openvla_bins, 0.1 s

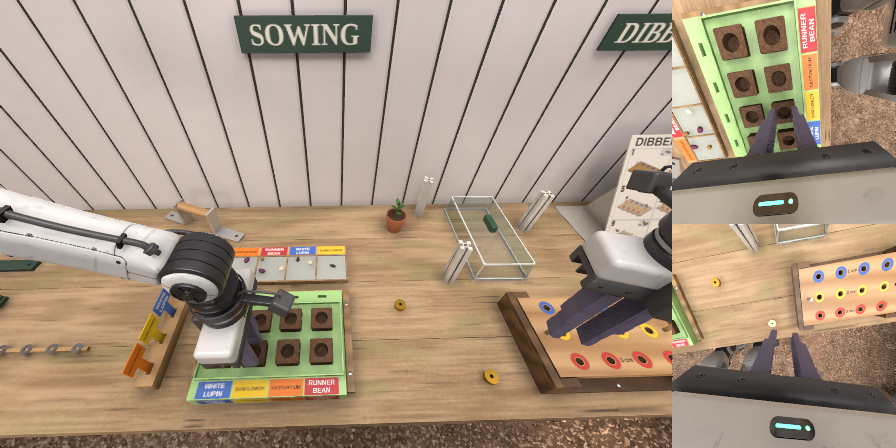R 330 148 368, 0 70 72, 96 20 -19, 27. L -151 227 477, 0 70 72, 3 72 -70, 27. Base. Head 0 46. Camera 562, 0 -70 -72

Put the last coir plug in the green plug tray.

128 128 128 128 128 128 54 128 121 123 128 128 128 54 128 128 128 128 128
